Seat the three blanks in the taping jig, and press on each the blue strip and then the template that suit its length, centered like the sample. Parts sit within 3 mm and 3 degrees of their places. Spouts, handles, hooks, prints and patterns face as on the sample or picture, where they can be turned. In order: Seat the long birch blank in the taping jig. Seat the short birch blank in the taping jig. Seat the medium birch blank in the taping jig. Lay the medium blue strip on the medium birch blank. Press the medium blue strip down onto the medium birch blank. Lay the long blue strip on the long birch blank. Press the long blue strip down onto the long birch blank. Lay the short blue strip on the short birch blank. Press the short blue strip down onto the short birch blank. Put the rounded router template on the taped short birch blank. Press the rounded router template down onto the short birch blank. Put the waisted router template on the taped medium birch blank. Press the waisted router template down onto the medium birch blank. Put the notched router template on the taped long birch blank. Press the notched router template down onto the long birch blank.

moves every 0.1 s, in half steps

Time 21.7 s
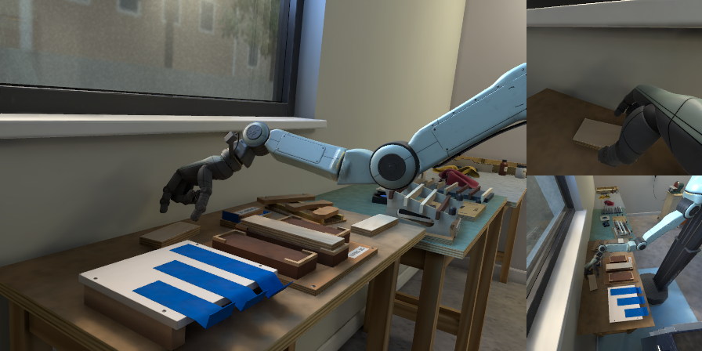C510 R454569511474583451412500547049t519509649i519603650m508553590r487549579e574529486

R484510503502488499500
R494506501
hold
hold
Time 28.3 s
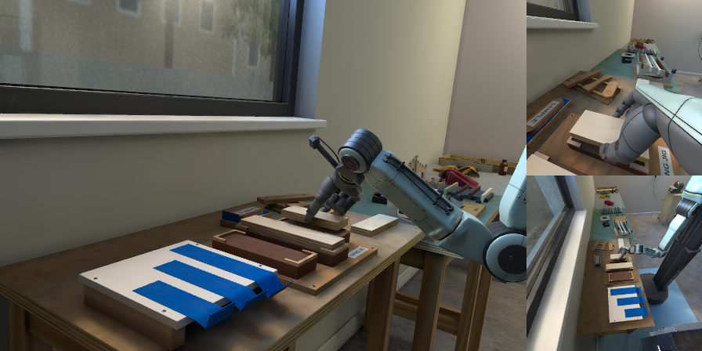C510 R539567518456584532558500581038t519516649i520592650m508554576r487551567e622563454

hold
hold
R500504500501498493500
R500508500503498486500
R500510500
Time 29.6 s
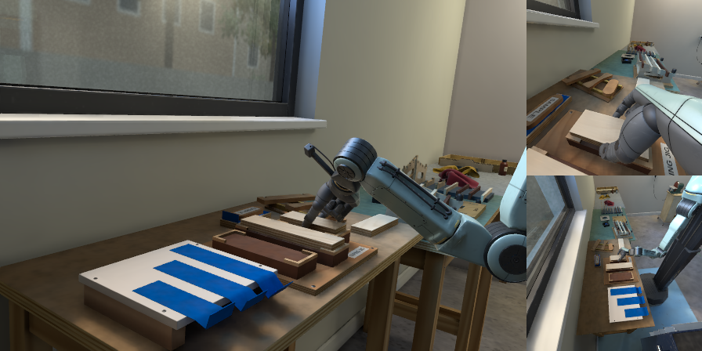C510 R538571517457584533559498581037t520516649i520592650m508554576r487551567e623563454

R504504500497500503500
hold
hold
hold
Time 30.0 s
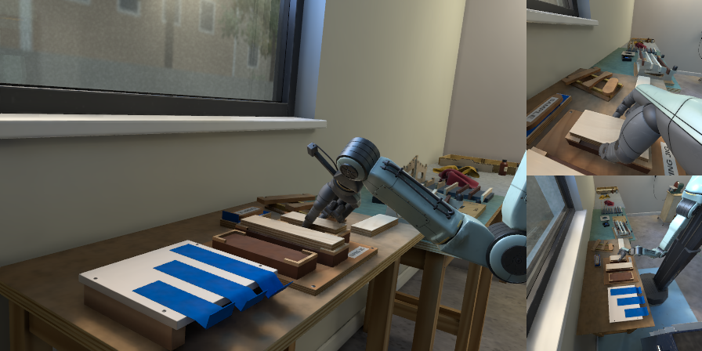C510 R538571517456584532559500581038t520516649i520592650m508554576r487551567e624563454

Rt501509499i501492499
Rt499500500i500500501
Rt500499500i500501500
hold
Rt500499500i500500499
Ri500501500
Rt500495500i500505500m500500501r500500501
Rt499494500i499508500m500499506r500498506
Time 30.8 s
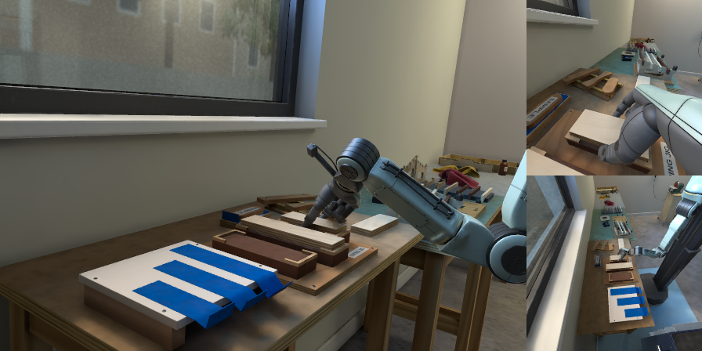C510 R538571517456584532559500581044t520512649i520597650m508554576r487551568e624563454

Rt499497500i499506500m500498509r500499506
Rt499500500m500498509r500499506
Rt500502500m500500507r500499506
Rm500500505r500499506
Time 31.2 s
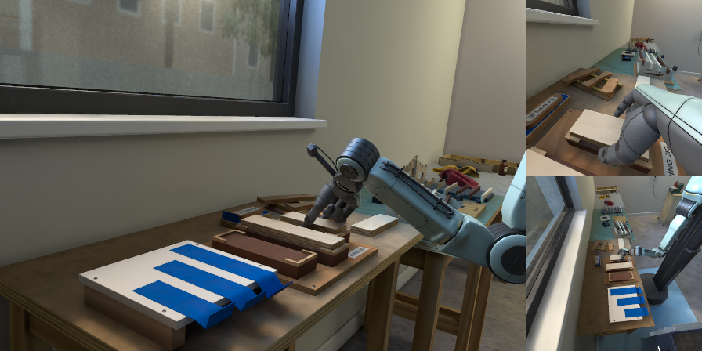C510 R538571517456584532559500581047t519510649i519601650m508552587r487549576e624563454

Rr500499504
Rr500499502
hold
R500490500
R501474502
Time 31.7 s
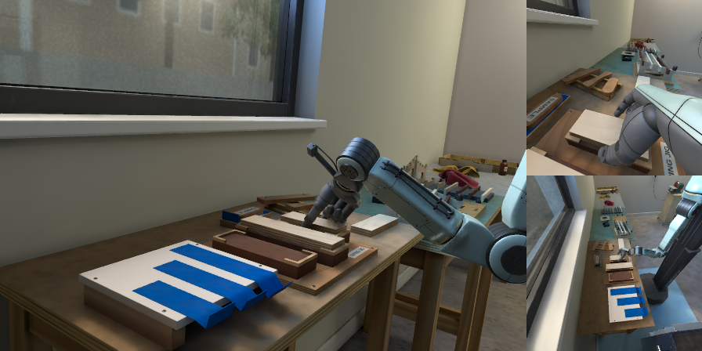C510 R539570517456584532559500581047t520511649i519601650m508552589r487548579e624563454

R507460506505496496500t500499500i500502500
R517456514515488489500
R526460519521484482500
R530472524522482480500t500499500
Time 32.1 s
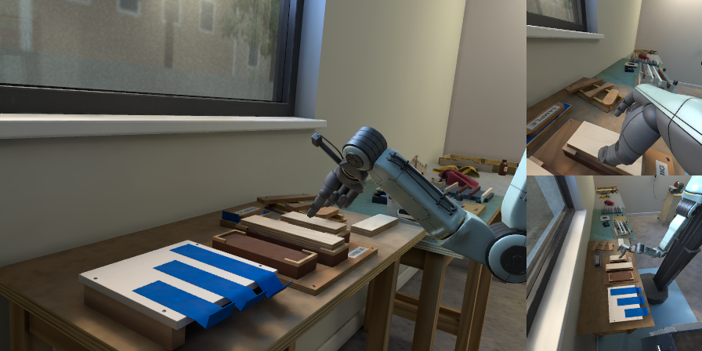C510 R542562520460584536552488585048t520510649i519603650m508552589r487548579e624563454

R530482524521480478500
R530488524521480478500
R530492524520482476500
R528494525518482475500
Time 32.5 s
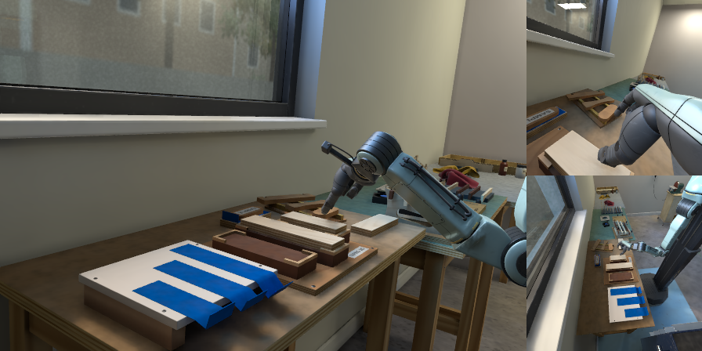C510 R549558526469584544535467588048t520510649i519603650m508552589r487548579e632564452

R528496525517482473500
R531498526517480473500
R530500524514480472500
R530502524512482473500
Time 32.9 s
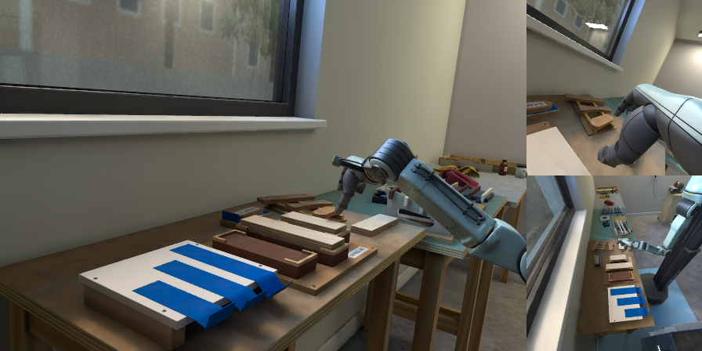C510 R556558532480585549513452587049t520510649i519603650m508552589r487548579e639565451

R529502527510482472500
R528502525507482471500
R528504525507480471500
R528504525505480472500
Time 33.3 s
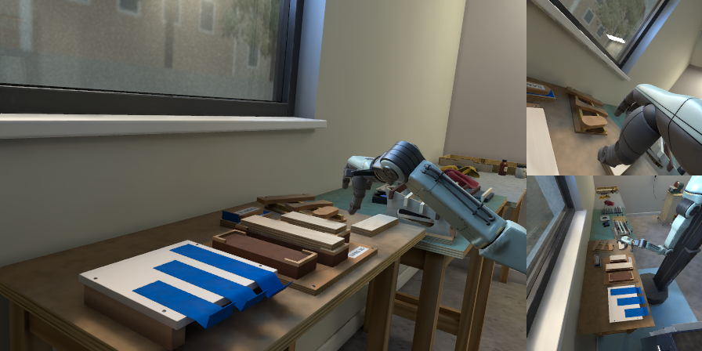C510 R563559538491585552489447584049t520510649i519603650m508552589r487548579e644565448

R529504527504482470500
R529506527502482469500
R528508525500480470500
R528508525498480470500
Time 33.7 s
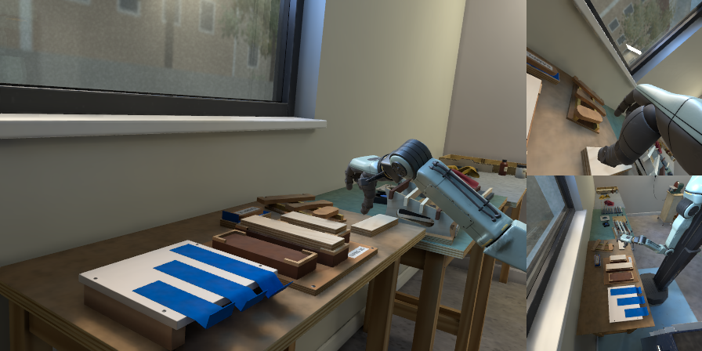C510 R569560544503585553465451580049t520510649i519603650m508552589r487548579e646565447

R529508527496482469500
R529508527494482470500
R529512527492480471500
R529512527492480471500
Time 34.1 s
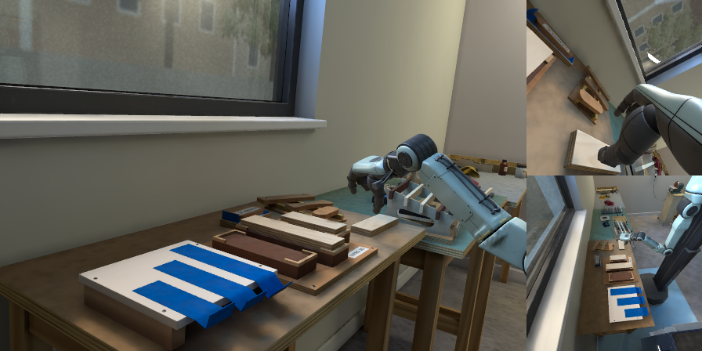C510 R576562549515585550444466575049t520510649i519603650m508552589r487548579e643565449

R529514527490482472500
R527516528487482471500
R527520528486482473500
R526524526485482476500
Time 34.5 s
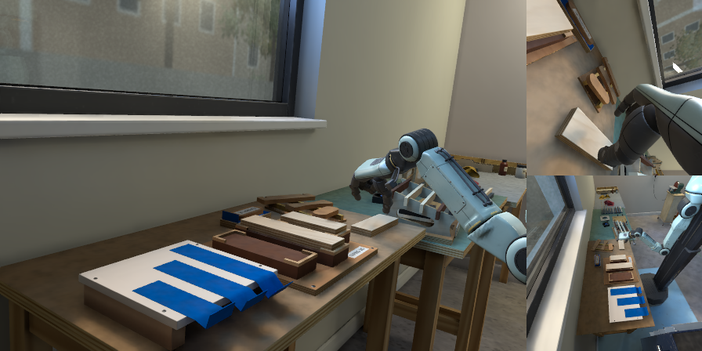C510 R583566555526585546428486568049t520510649i519603650m508552589r487548579e639564454

R522524521487486480500
R517520514489490485500
R510516509494494492500
hold
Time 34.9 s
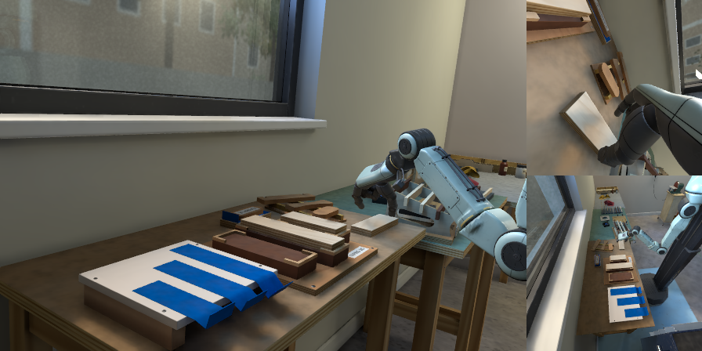C510 R587571559533585542421500562049t520510649i519603650m508552589r487548579e636564458

hold
hold
hold
hold
R503514503
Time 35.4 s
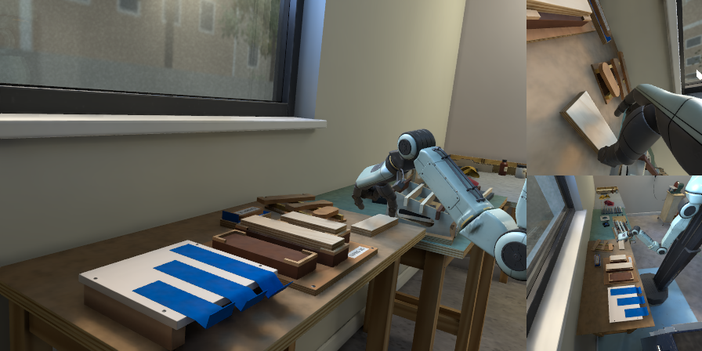C510 R587571559533585542421499562049t520510649i519603650m508552589r487548579e636564458

R506528508
R506534508499500498500
R505534507
R504532505
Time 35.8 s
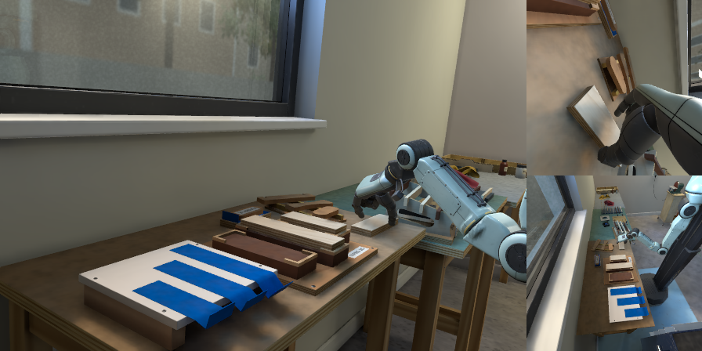C510 R588578560533585541422501562049t520510649i519603650m508552589r487548579e638564457

R501524502
R499512498
R499504498
hold
Rt500501500i500498500
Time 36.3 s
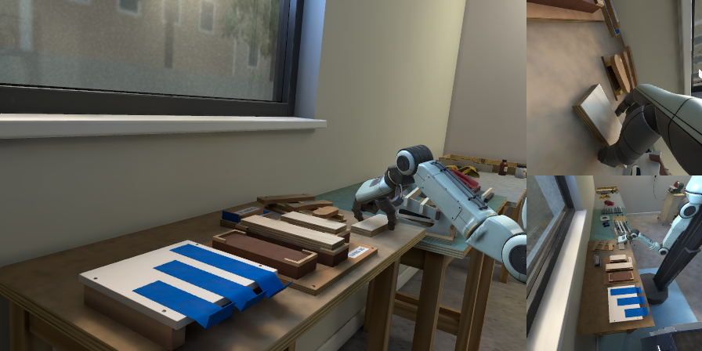C510 R588581560533585542421500562049t520510649i519603650m508552589r487548579e639564455

Rt500504500i500495500
hold
Rt500504500i500495500
Rt500504500i500495500
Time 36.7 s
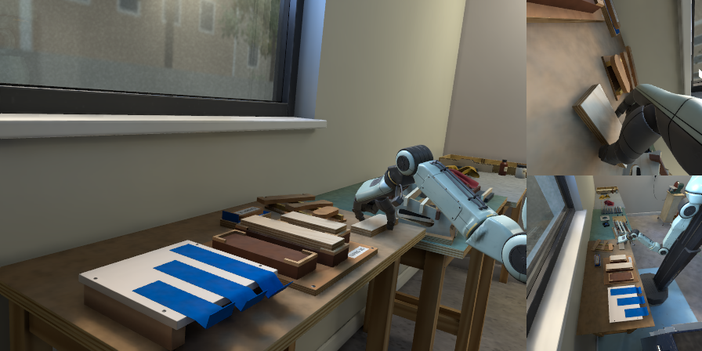C510 R588581560533585542421500562042t520514649i519598650m508552589r487548579e639564455

Rt500504500i500495500
Rt500504500i500495500
Rt500499500i501499500
Rt500505499i501494499m500500499r500500499
Rt501512499i502488499m500500497r500500497
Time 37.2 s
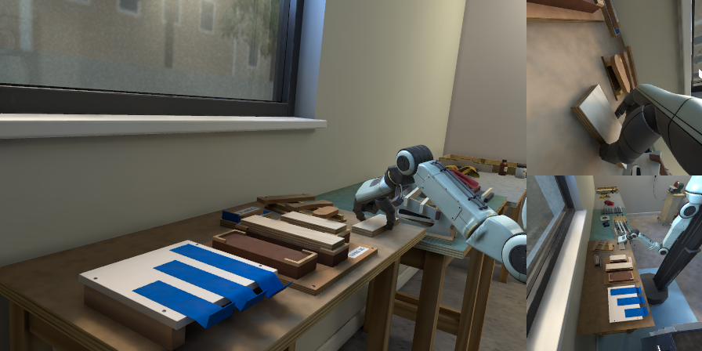C510 R588581560533585542421501562038t520516649i520594650m508552589r487548579e639564455

Rt501517498i502484498m500500496r500500496
Rm500500496
Rt501518498i502484498m500500496r500500496
Ri501484498m500500496
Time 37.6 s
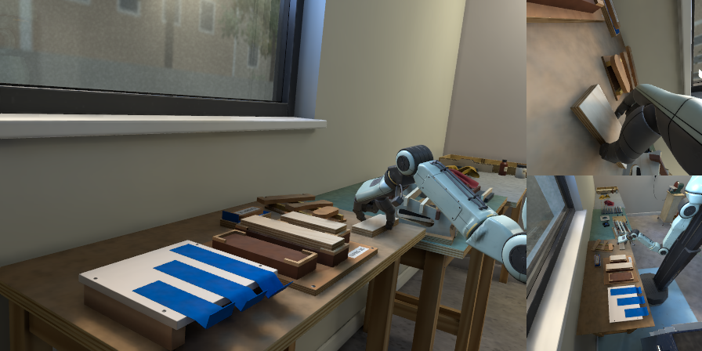C510 R588581560533585542421500562036t520517649i520593650m508552583r487548574e639564455

Rm500500496r500500497
R500496500m500500496r500501497
R498482501
R494466496500498500500m500500497r500501497
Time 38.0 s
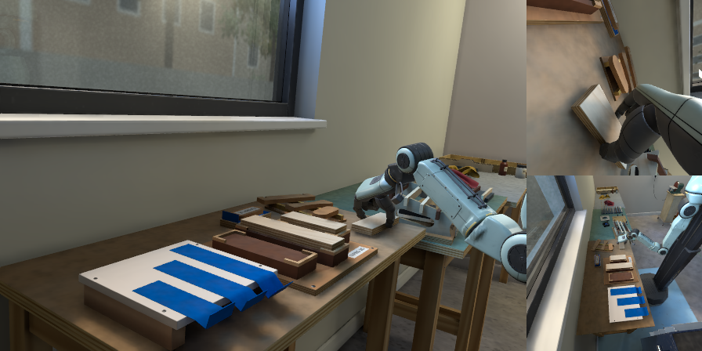C510 R588578560533585542421501562036t520517649i519593650m508552579r487549571e638564456

R480450478500488500500
R465440458500478500500m500501498r500501498
R451444442500472500500
R443456433498468501500
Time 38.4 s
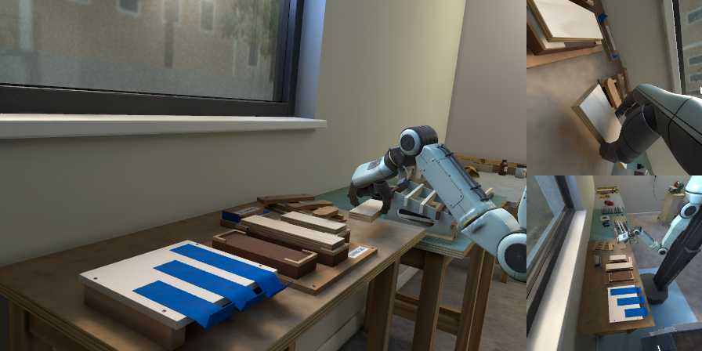C510 R579567551525585547412500547037t520517649i519593650m508553577r487550569e637564457

R440466432498464501500m500501499r500502499
R440472432500464500500
R440478432498464501500
R440482432498464501500
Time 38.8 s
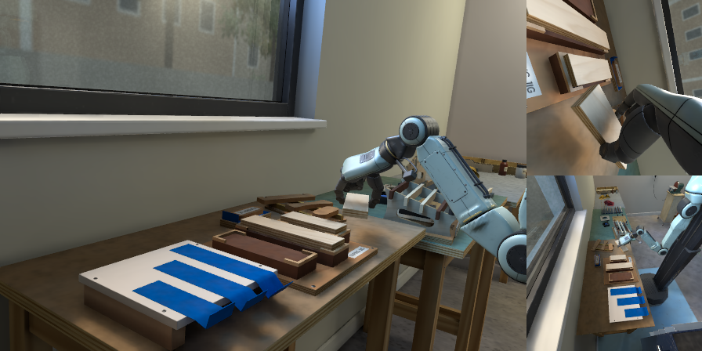C510 R566561536512585552402500522037t520517649i519593650m508554576r487552568e636564456

R440484432498464501500
R440486432498464501500
R441488434498464501500
R441490434500464500500
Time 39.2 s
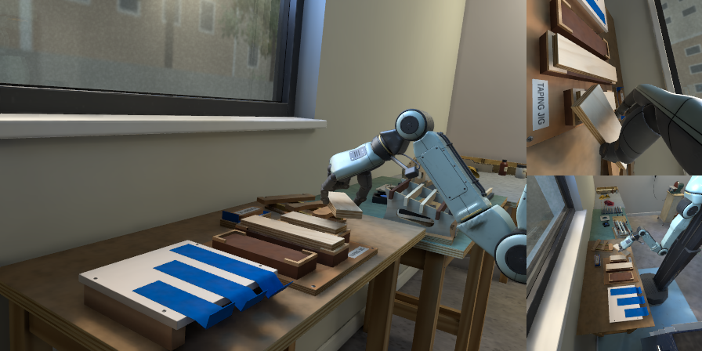C510 R552558521498585553400501495037t520517649i519593650m508554576r487552568e634564456

R440494432500464500500
R439496433498464501500
R439496435498464501500
R439498435498462501500
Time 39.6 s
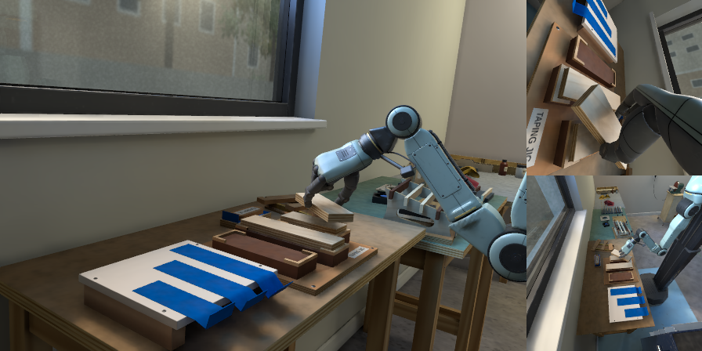C510 R538557507484584551405501469037t520517649i519593650m508554576r487552568e630564457

R439500435498462501500
R439502435498464501500
R439504435498464501500
R440508432498464501500
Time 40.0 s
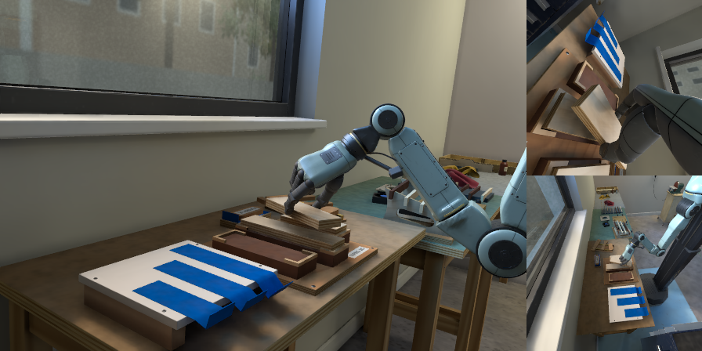C510 R525558492471585545417501444037t520517649i519593650m508554576r487552568e624562459

R439512433498464501500
R440516436498464501500
R442522440498464501500
R449528446498468501500
